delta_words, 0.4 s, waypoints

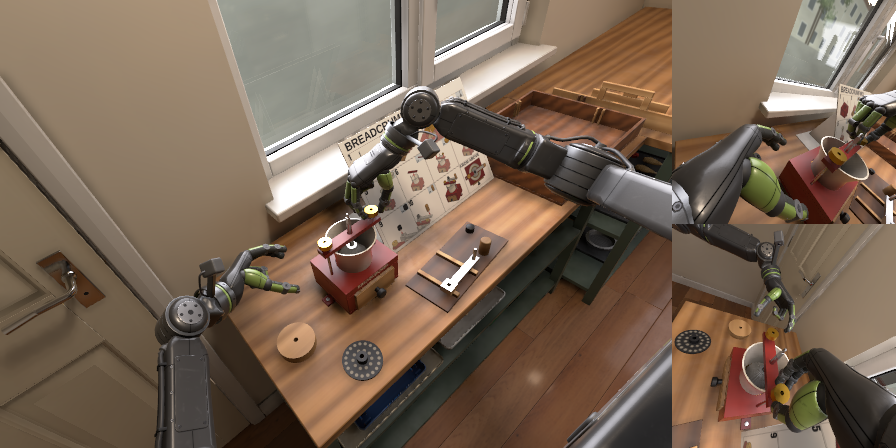R 6 499 558, -1 100 -6, -99 -2 -15, 20, tips 15 29 124, 24 64 126, 7 64 125, -10 43 56, -22 41 51. L -174 540 450, 79 53 31, 36 1 -93, 87, tips 15 4 124, 24 -98 125, 6 -97 125, -10 -40 66, -21 -39 59. Base. Camera 682, -9 69 72, 99 13 0

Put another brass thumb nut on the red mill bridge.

R down 4 tipaway 0 close 1t500499500i500501500m500501500r500500500l501499501 L right 1 tipnear 1 open 1t500501500i500500500m500500500r500500500l500500500
